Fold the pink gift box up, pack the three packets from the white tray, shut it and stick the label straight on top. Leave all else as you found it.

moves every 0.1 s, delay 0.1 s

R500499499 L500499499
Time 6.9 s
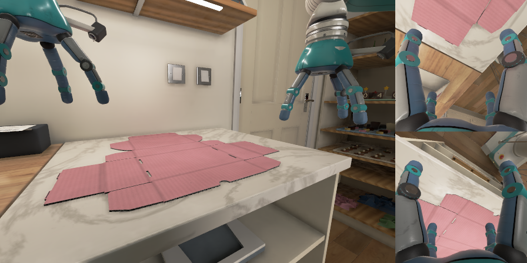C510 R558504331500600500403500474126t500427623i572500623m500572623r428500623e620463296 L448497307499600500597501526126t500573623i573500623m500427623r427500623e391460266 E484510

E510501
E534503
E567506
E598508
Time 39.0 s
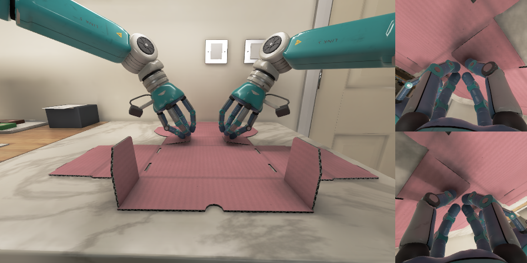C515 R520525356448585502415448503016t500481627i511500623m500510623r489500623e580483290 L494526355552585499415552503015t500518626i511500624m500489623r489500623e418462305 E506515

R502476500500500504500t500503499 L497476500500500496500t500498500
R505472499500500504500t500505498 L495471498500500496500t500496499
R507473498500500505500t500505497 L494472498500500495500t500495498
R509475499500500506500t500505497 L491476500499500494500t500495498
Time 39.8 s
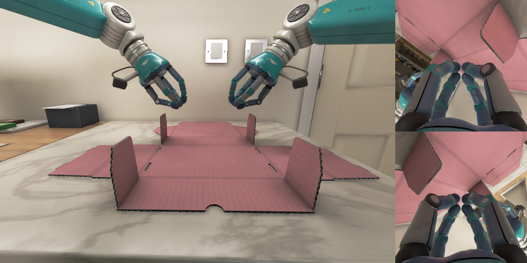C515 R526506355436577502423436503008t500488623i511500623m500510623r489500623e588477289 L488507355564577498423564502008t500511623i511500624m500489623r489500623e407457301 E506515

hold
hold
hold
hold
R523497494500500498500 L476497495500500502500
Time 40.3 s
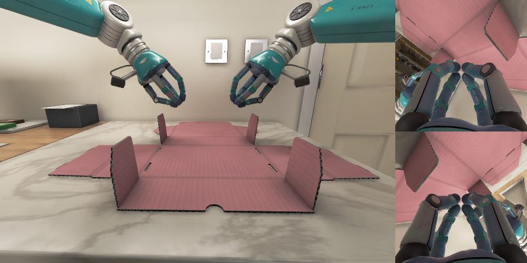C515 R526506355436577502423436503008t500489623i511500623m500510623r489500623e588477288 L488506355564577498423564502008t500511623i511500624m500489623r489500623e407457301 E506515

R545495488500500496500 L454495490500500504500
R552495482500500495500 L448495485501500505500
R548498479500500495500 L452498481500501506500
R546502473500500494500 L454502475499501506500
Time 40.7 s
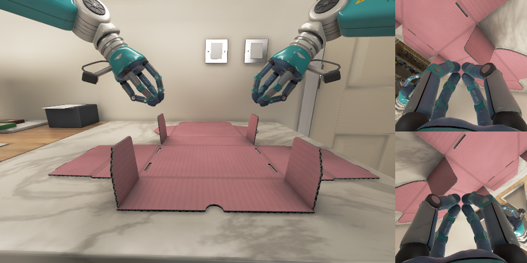C515 R544505350441581502419441503008t500489623i511500623m500510623r489500623e605476282 L470506351559580499420559503008t500511623i511500624m500489623r489500623e392453293 E506515

R544505466500500494500 L455505468500500506500
R541509460500500495500 L457509461500500506500
R537513458500500495500e539506466 L460513460500500505500
R533517461499500495500 L466517462500500505500
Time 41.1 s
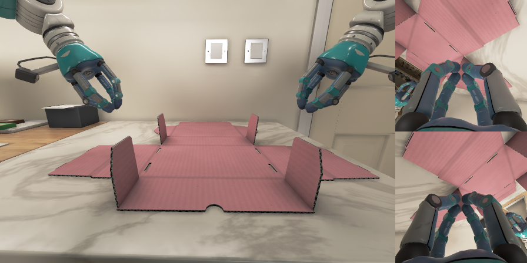C515 R563509334448585502415448503008t500489623i511500623m500510623r489500623e624478267 L450510337552585499415552503008t500511623i511500624m500489623r489500623e376451280 E506515

R527521465499500495500 L471521466500500505500
R521531470500499496500 L478532471500501504500
R515539476500499497500 L484539477499501503500
R508530487 L492530487499500502500
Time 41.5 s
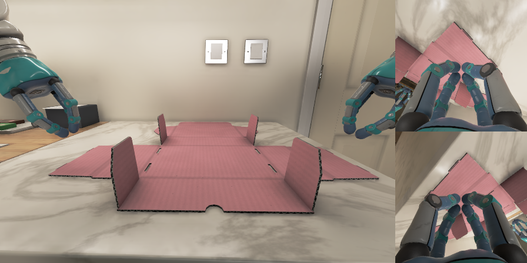C515 R574522320454589502411454503008t500489623i511500623m500510623r489500623e634481255 L438522323546589499411546503008t500511623i511500624m500489623r489500623e368453271 E506515

R501516496 L498516496e501501502
R499510499 L501510499
R499509499 L501508500
L500505499
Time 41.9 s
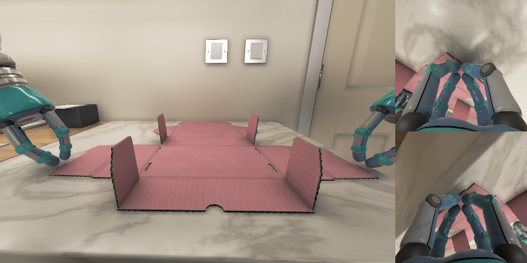C515 R575529318455589502411455503008t500489623i511500623m500510623r489500623e634483254 L437530321545589498411545503008t500511623i511500624m500489623r489500623e368454272 E506515

R499501500
Lt500502501
Rt500499501
R499500499 L501501499
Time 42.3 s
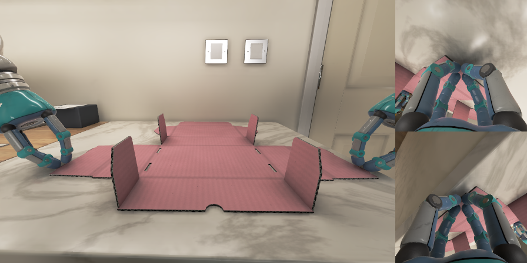C515 R575530318455589502411455503007t500490622i511500623m500510623r490500623e634484254 L437531321545589498411545503007t500509622i510500623m500489623r489500623e368454272 E506515

R496500499500500499500t500498502i500500501 L504501499500500501500t500503501
R492500499500500498500 L508501499500500502500i501500500
R489500500500500498500r499500501 L511501499500500502500t500503502
R488500500499500498500t500498501 L512501499500500502500t500503502
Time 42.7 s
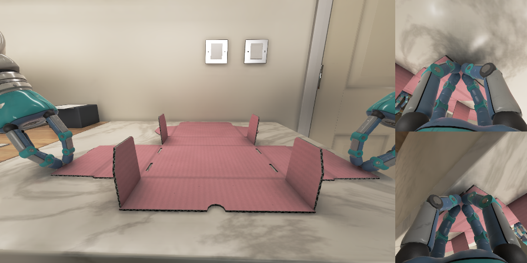C515 R573530318457590502410457503007t500490623i511500623m500510623r489500623e633483255 L439531321544590499410544503008t500510622i510500622m500489623r490500623e370454274 E506515

Rt500498501
L507503500
Rt500502499
R494504499
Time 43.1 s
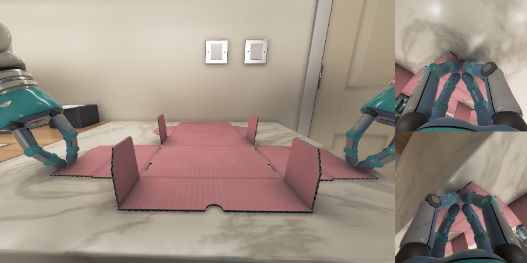C515 R572529318459591502409459504011t500486624i511500624m500510623r489500624e633483256 L440530321541591499409541503010t500513624i511500623m500489623r489500623e370453275 E506515

R495504499500500503500t500503499 L506503499500501498500t500499500
R496501499500500509500t500504499 L505501499499501491500t500498500
R497498499500499516500 L503499500499501484500
R497496500500499517500t500505498 L502497500500500483500
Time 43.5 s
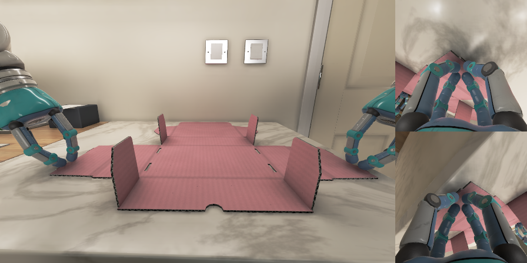C515 R572529318455589502411455504011t500486624i511500624m500510623r489500624e633484255 L440530321545589499411545503012t500514624i511500623m500489623r489500623e369454273 E506515

R498494500500500516500t500507497 L502495500500500484500t500495499
R497492500500500515500t500509497 L502493500500500486500t500493498
R497491499501500514500t500511496 L502491500500500487500t500491497
R497491499501500512500t500512495 L503491499500500488500t500489496
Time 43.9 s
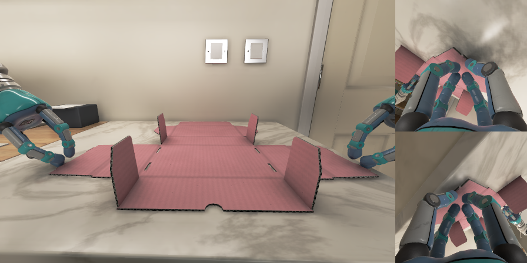C515 R573527318435576502424435503014t500483626i511500624m500510623r489500624e636488249 L439527321565576498424565502015t500518626i511500623m500489623r489500623e364459268 E506515

R496491499500500511500t500513494 L504491498500500489500t500487495
R494492499500499510500t500512494 L505491499500501490500t500486494
R493492499501499508500t500511495 L507492499500501492500t500486493
R493494499500500507500 L508493499500500492500t500488494
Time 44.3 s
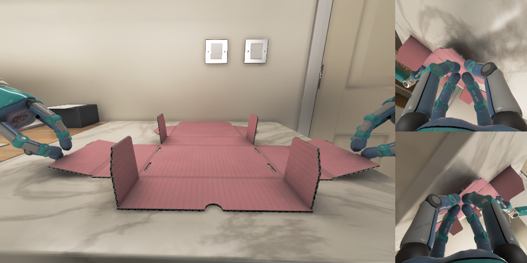C515 R573523318425566503434425502004t500493621i511500624m500510623r489500624e637490248 L438524321575566498434575502009t500512624i511500623m500489623r489500623e362461266 E506515

R493495499500500508500t500503499 L509494499500500492500
R493496499500499508500t500502499i500500499r501500499 L508495499500501493500t500497498
R493496500500499507500t500501500 L508495499500501493500t500498499
R493495500500500506500t500500501 L508495499499500494500t500499500i499500500
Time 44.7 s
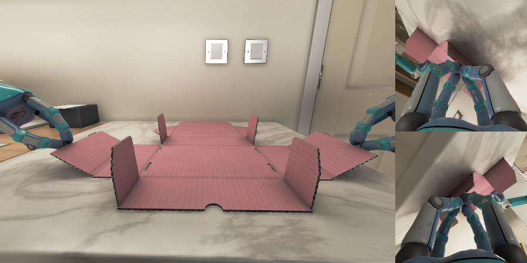C515 R572521318420560503440420502002t500495620i511500623m500510623r489500623e637492247 L440521321580560498440580502003t500505620i511500623m500489623r489500623e362462265 E506515

R494495499500500505500t500498502 L507495499499500495500t500502502
R497493499500500505500t500495502 L503494499500500495500t500505502
R497493499500500505500t500495502 L503494499501500495500t500505502
R496493500500500504500 L503493500500500496500
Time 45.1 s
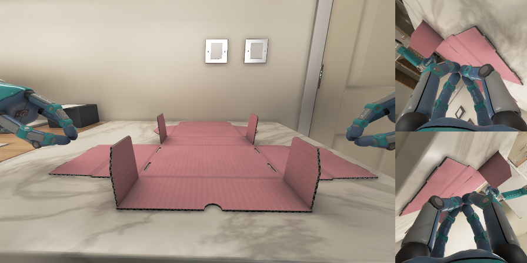C515 R569519318415553503447415502004t500493622i511500623m500510623r489500623e636494247 L442519321585553497447585502004t500507621i511500623m500489623r489500623e362463265 E506515

R496494500501500503500 L504494499500500496500t500502501
R495494500501500503500 L505494499500500497500
R495494499500500503500 L505494499500500498500
R497496499
